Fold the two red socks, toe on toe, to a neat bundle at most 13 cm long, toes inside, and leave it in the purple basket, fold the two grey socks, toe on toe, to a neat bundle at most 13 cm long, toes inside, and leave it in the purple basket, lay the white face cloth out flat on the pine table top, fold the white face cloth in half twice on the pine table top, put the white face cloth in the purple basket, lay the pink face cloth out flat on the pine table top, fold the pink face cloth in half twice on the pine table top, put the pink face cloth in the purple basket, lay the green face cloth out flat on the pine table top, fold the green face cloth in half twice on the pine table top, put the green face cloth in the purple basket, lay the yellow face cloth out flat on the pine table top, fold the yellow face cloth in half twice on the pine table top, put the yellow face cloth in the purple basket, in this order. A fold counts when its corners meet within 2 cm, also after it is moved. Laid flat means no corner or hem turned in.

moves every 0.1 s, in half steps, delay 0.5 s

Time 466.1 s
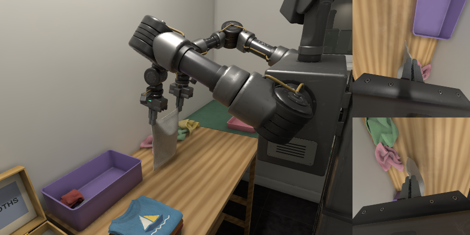C522 R498601520485599507582516446003e564515536 L469600476485598509420482558003e482510411

hold
hold
hold
hold
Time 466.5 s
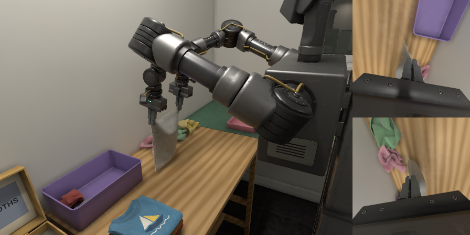C522 R498601521485598509582517445003e563514535 L468601477486598510418483555003e482511411

hold
hold
hold
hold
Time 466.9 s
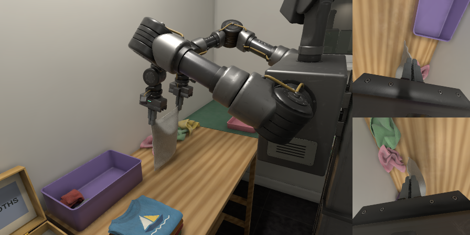C522 R498601521485598509582517445003e563514535 L468601477486598510418482555003e482511411

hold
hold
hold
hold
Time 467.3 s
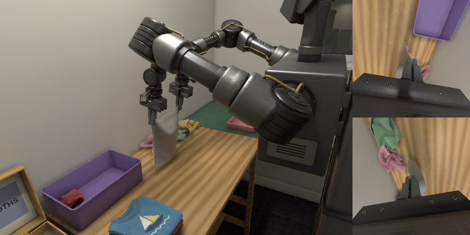C522 R498601521485599509582517445003e563514535 L468601477485598510418482555003e482511411

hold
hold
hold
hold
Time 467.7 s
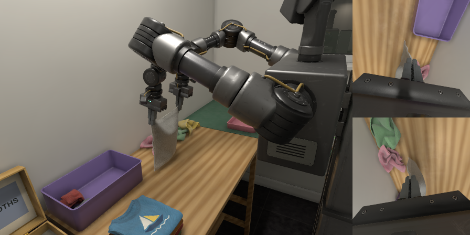C522 R498601521485599509582517445003e563514535 L468601477485598510418482555003e482511411

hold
R498502492502500500500 L498502492
R495504484 L495504482500500502500
R493506474502500502500 L489506470
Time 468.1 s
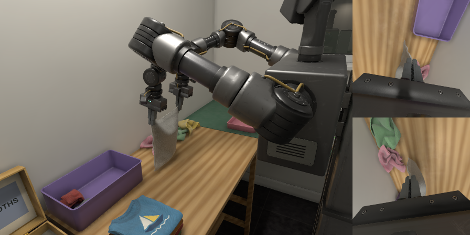C522 R498601521485599509582517445003e563514535 L468601477485598510418482555003e482511411

R489506470e487498484 L485508463502498502500
R491508468502500502500 L485508461
R491510468502500502500 L489510462502500502500
R495512472502500504500 L491512466
R501516474 L497514470502500502500
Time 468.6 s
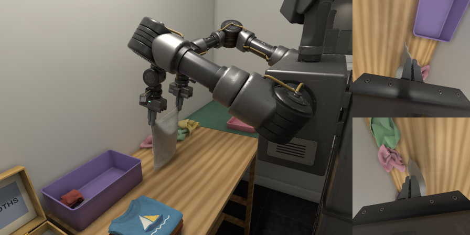C522 R498601520485598510582518445003e562514534 L468601475485598510418482555003e481511410

R511526478504500506500 L509526476504500506500
R521540481506500508500 L521542481506500508500
R527554481506500510500 L529554481506500510500
R531560481506500510500 L531558481508500510500e490526502
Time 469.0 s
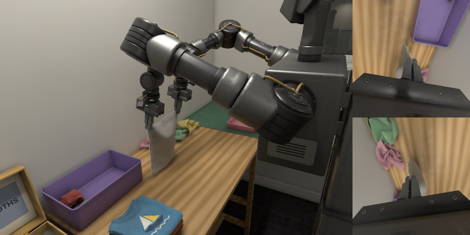C522 R496603514484598511582519445003e559514530 L465603468484598511418480554003e477511403

R535560479506500510500 L533560479506500510500
R537556477506500508500e488524498 L535558477506500508500
R537554475506500508500 L539554473506500506500
R539554473506500506500 L539554471506500506500
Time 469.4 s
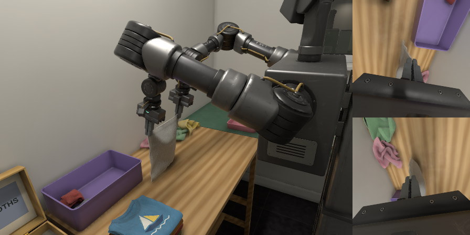C522 R497608509480597513581524446003e558517530 L467608463480597513419476554003e474514399

R539554471506500506500 L539554473506500508500
R541554473506500506500 L539554473504500508500
R541554473506500508500 L541552475504500508500
R541552475504500508500 L541550473504500506500
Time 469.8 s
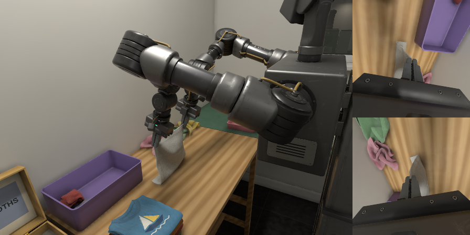C522 R504619505474595517579531447003e557523532 L473620459474595517421469553003e472519400

R539548473504500506500 L539548473504500506500e499556526
R537546475504500504500 L537548473504500506500e501562528
R537546473504500504500 L537546475504500506500
R537544475504500504500 L537544475
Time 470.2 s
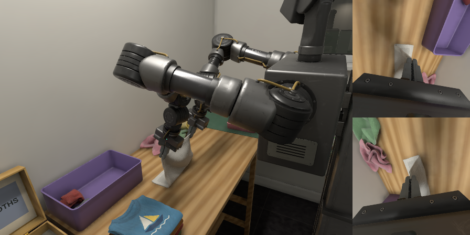C522 R511630499470593521577537449003e552529529 L480630454469593521423463552003e471527403

R539542475504500504500 L539542475502500504500
R539542475502500504500 L539542475502500504500
R537540475502500504500e472542451 L537540475504500504500
R537538475504500504500e474540443 L535538475504500504500e542538564
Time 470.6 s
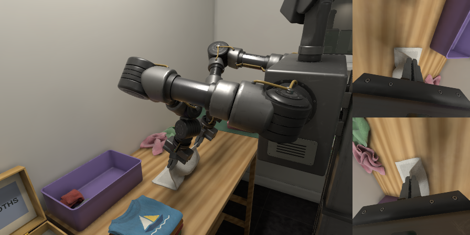C522 R519640495466591523576542450003e547538525 L488640449465591523424458551003e471537409

R537532475e476538443 L535534475e548532562
R537530475e482540447 L537530475
R537528477e484536449 L537528475
R537528475 L537528475
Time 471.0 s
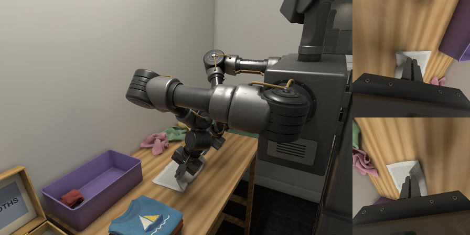C522 R526649490463589525574545450003e542546517 L495649444463589525426455550003e475547417

R535526475 L535526475
R533522477 L533522479
R529520481 L529520481
R522514487 L523516485
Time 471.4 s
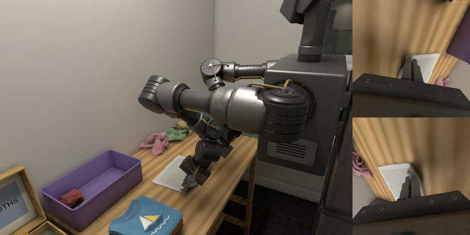C522 R533655485461588526574547451003e538554507 L502655439461588526427453549003e483554428

R514508491 L512510490
hold
hold
hold
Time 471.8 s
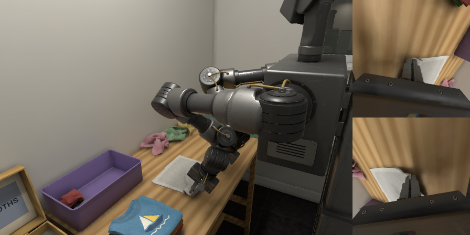C522 R540661480461588526574547451003e536562497 L509661434461588526427453549003e492563437

R500502500500500502510 L502500500500500500510
R500502500500500502506 L502500500500500500506
R502500500500500500500
hold
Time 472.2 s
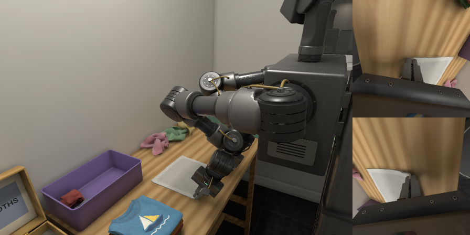C522 R543663478461588526574547451003e535565492 L512663432461588526427453549003e498567441

hold
hold
R500500500500500500508 L500500500500500500508
L502500500
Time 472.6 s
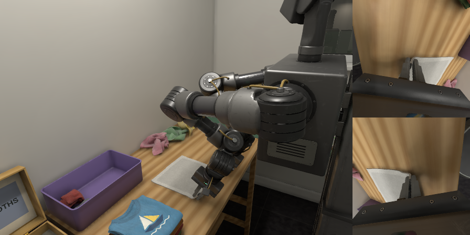C522 R543663478461588526573547451005e535565491 L513663432461588526427453549013e498567441

R502500498500500500516 L502500500500500500515
L502500498
R506498496 L506498496
R512496492498500498500 L512496492498500498500
R518494489496500496500 L518492489496500496503
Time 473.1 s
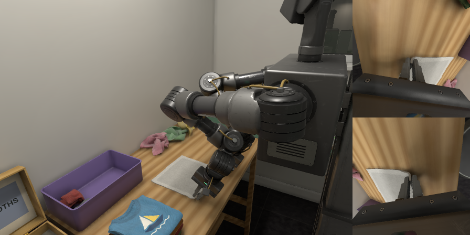C522 R544663478461588526574547451008e535565492 L513663432461588526427453549009e498567441

R520492487496500494500 L521490485496500494500
R520490487496500494504 L521488485496500494500
R518488487496500494500 L518488489496500494500
R512482490494500492500 L512482490494500494500e492468502
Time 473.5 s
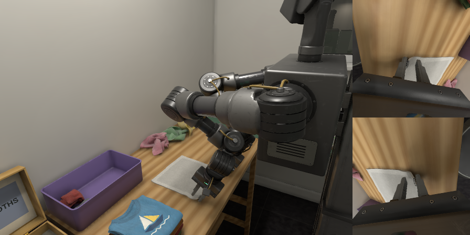C522 R544663478461588526574547451024e535565491 L513663432461588526427453549024e499567442

R504472496492500490500 L504474496492498490500e459444476
R498462502490500488500 L498464500490498488500e432434453
R496456504491500486500 L496456504491500486500e418434433
R492454506491500486500 L494452504491502486500e425432429
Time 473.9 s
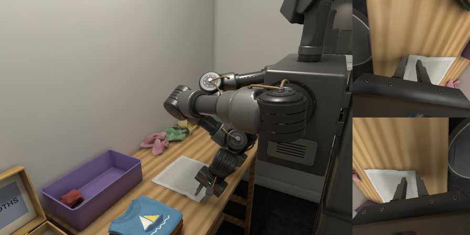C522 R548661475464590524575543450024e535564490 L517661429464590524425457550027e501566444

R492454506491500486500 L492452506491500486500
R484458509491500486500 L486458511493500486500e429446411
R471462519492500488500 L471462521493500486500e428460397
R455466528492500490500 L457468528492500488500
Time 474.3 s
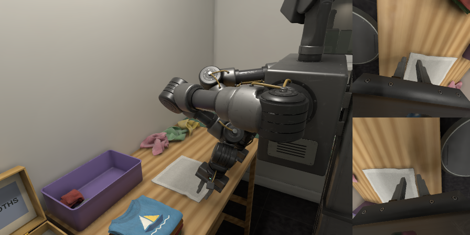C522 R549656474470593520578536448028e535558497 L518656428470593519422464552027e495557440

R445470534492500490500 L445470536492500488500
R441472540492500490500e545468572 L441470540494500490500
R442474542492500490500e540470557 L440472542494500490500
R447476538492500490500 L447476536494500490500
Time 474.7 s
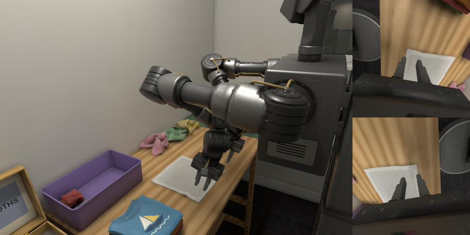C522 R547647476479597514581525446028e540547512 L516647430479597513420475554027e481545426

R455480530492500490500 L453480530492500490500
R467486521494500492500 L467486521494500492500
R482492509 L484492511
hold
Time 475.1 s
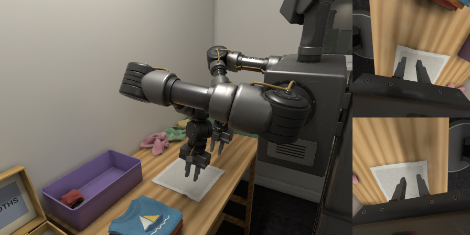C522 R538641482487599509582516445028e548540527 L507641436487599509418484555027e471538408

R502500500500500500500
hold
R498502502500500500503 L498502502500500500503
R486512513498500498500 L484514511498502498500
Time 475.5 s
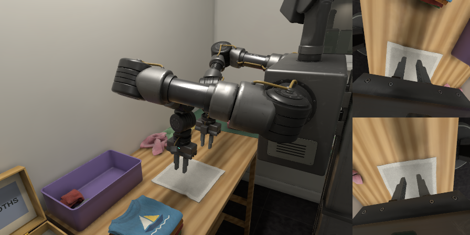C522 R528637488494600504583508445028e553537533 L497637442494600504417492555027e468535401

R469524527496502494504 L467524525496502494505
R453536540496502494500 L449536540496500494500
R440544550496500494500 L436544550496500494500e503534520
R434552558496500494500 L428552555496502494500e509534532
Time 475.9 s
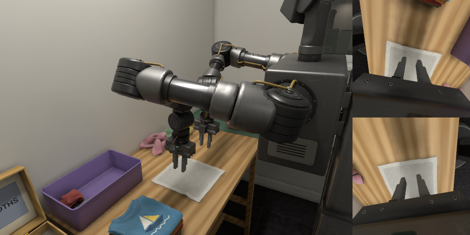C522 R528637489494600504583507445028e554537534 L497637443494600504417493555027e468535401

R430554559494502494504 L426554557496502494504
R432554558496502494500 L426554557496500494500
R436554554496502494500 L432552554496500494500
R444550546496500494500e471540461 L440550546496502494500
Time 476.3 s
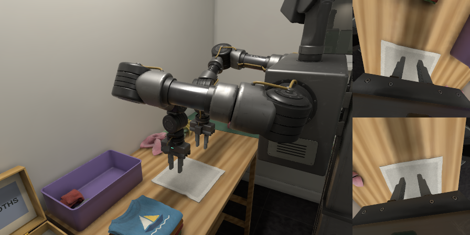C522 R523641493497600502583503444032e554540535 L491641447497600502417496556032e468538401

R455546536496500496500 L453546536496502496500
R473536521498500498500 L473538521
R490530508500502500503 L490530508500500500503e508538512
R500526500 L500526500500500500500
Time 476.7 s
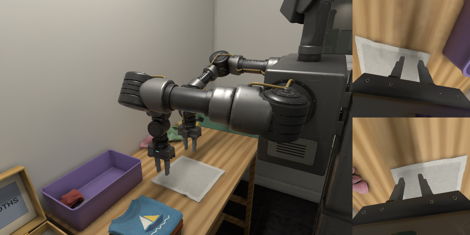C522 R509651505502600499582497443036e552549533 L477651458502600499418502557036e470546409

R500526498 L502530496
R498524500 L504536496
R496520504 L506540496
R496514504 L508540494
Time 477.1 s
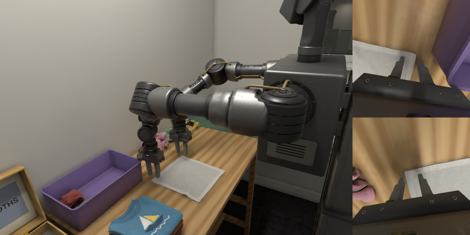C522 R500660512506600496582493443036e547557526 L467660466506600496418507557036e476556418

R496508502500500500497
hold
hold
hold
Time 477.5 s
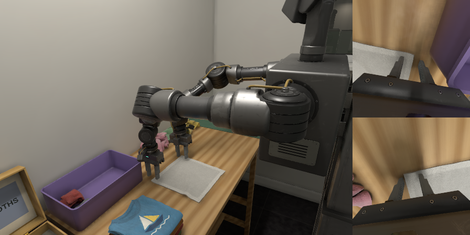C522 R501665512506600496582493443039e547561524 L466662466502600497418503557039e476559418

hold
hold
hold
R494506502500500498503 L512522492
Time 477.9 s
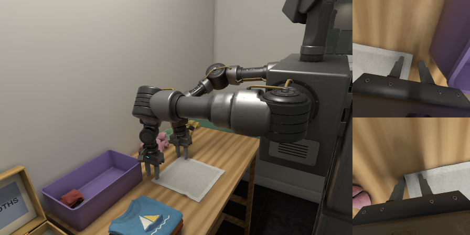C522 R501666512505600496582494443036e547562524 L466662466499600498418500557039e476559418

L512506492
R496504502 L512492494
L510480496
L512482506
L513490516
L517500523
L515502523
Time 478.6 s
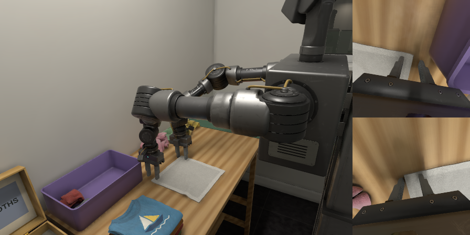C522 R501666512506600496582493443039e546562524 L466662466501600498418502557039e475558418

L509502516
hold
hold
hold
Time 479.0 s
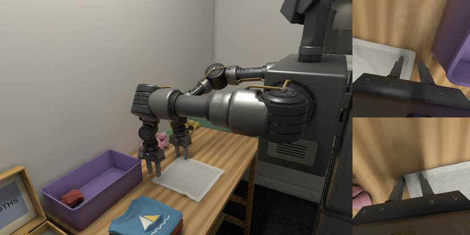C522 R500666512506600496582493443039e546562524 L469659467505600496418506557039e476557419

hold
hold
L500510500
L500518500
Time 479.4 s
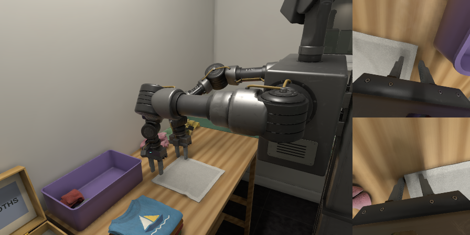C522 R500666512506600496582493443039e546562524 L471659470505600496418507557039e478558422

L500526500
L498528500
L500528500
L500524500
L500516500
hold
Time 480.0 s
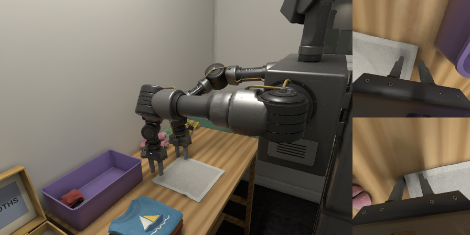C522 R500666512506600496582493443039e546562524 L471661470506600496418507557039e478559422

hold
R500504500500498500496 L500502500500500500496
R502504498 L502502498
R504504496 L504502498
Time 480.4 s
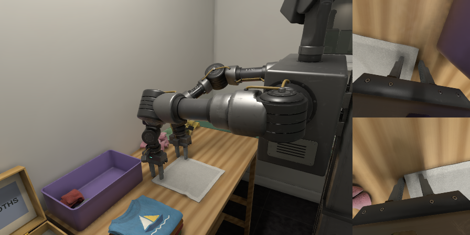C522 R500666512506600496582493443039e546562524 L471666470506600496418507557039e479563423

R506504496500500500496 L506502496
R508504494 L506502496500500500496
R508504494498500500496 L506502494
R508504494 L506502494500500500496
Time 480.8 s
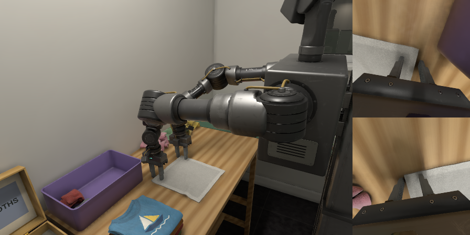C522 R500666512506600496582493443036e546562524 L471666470506600496418507557039e479563423

R508504494500500500496 L508502494
R508504494 L508502494500500500496
R506504496500500500496 L506502494
R506504496 L504502496500500500496
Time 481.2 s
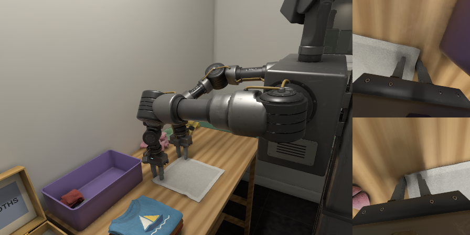C522 R501666511506600496582493443028e547561525 L472666469506600496418507557031e479563422

R504504498500500500496 L504502498
R504504498 L502502498500500500496
R502504500500500500496
L500504500500500500496
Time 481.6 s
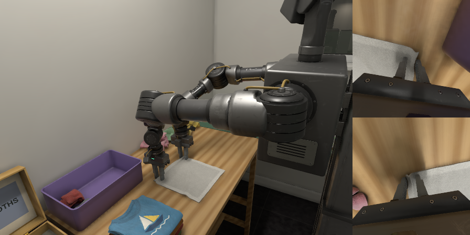C522 R503666510506600496582493443019e547561526 L473666468506600496418507557023e478563421

R500504500500500500497
L500504500500500500497
R500504500500500500497
L498504500500500500497
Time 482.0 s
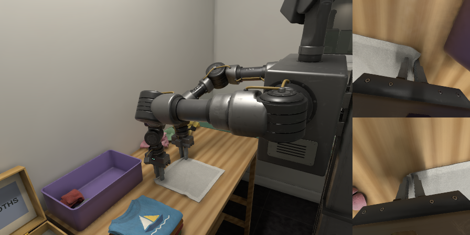C522 R503666510506600496582493443012e548561527 L474666468506600496418507557015e478562420

hold
hold
hold
L498504500500498500497
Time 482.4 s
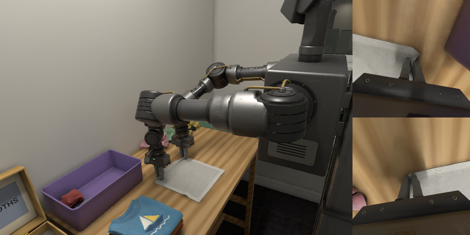C522 R503666510506600496582493443006e548561527 L474666468506600496418507557009e478562420

hold
hold
R506492496502502502500 L504490496502502504500
R512478490504502504500 L510476492504502506500
R518464487506502506500 L518462487506502508506e479460475
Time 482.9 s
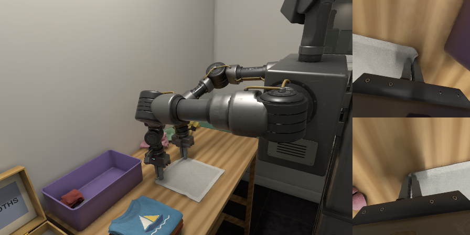C522 R503666510506600496582493443006e548561527 L474666468506600496418507557005e477562420

R525454483506502508500 L525454481506500508500
R529448479508500510500 L529448479508500510500
R533448475508500512500 L533448475508500510500
R537448471510500512500e513450516 L535450473508500512500
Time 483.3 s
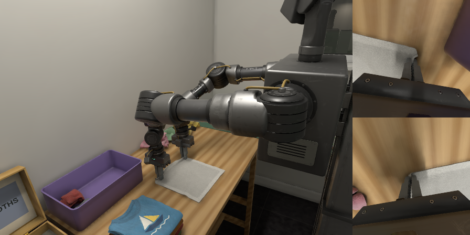C522 R504666510505600496582493443005e548560527 L474666468505600496418507557003e477562419

R539452471510500512500 L537452471510500512500
R539458469509500514500 L539458471509500514500
R541466469509500514500 L541466469509500514500
R541472469509500514500 L541472469509500514500
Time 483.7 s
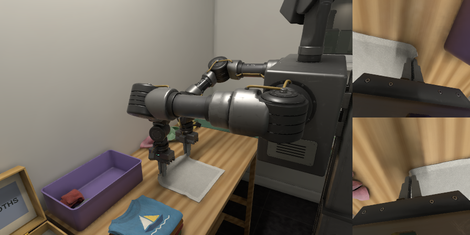C522 R508657507500600500581500442005e552554533 L479657465499600500418499558004e473554414

R539480469511500514500 L541480469509500514500
R541496467511500514500 L543496468509500514500e509494518
R545512466511500516500 L545510468511500516500
R545522466511500516500 L543522466511500516500
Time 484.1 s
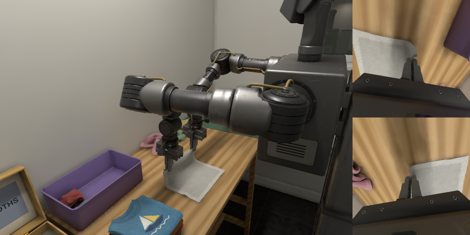C522 R515648501490599507581512442005e554545536 L486648459490599507419488557003e470547408

R545530468511500516500 L545530468511502516500
R541536469512500512500e451540424 L541538467509500514500
R539542469510500510506e455542416 L539542471508500512500
R535542473508500510500e457536408 L535544473506500510500e551538572
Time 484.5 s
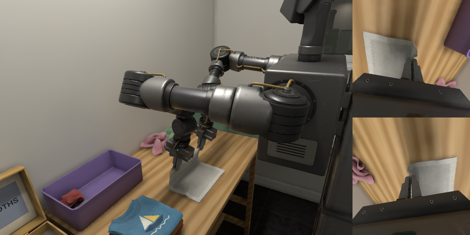C522 R522644495481597513579523443005e552542533 L493644454481597513420477556003e470544408

R531538479508500510500e461528407 L529538479506500510500e561528578
R518524489e476514433 L516522487e546510554
hold
hold
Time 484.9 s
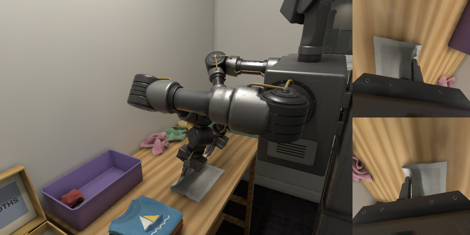C522 R532649488470593521576537446005e544549522 L502649447470593521424463554003e475550418

R500500500
hold
hold
hold
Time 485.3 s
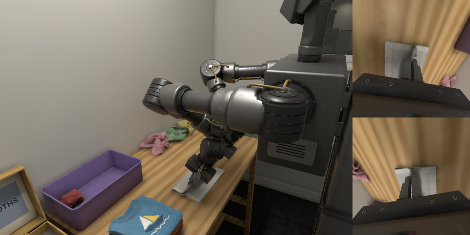C522 R538656484464590525573544448005e537554505 L508656442464590525427456552003e485556431

hold
hold
R510508492 L508508494
R520516487498500500500 L518516489
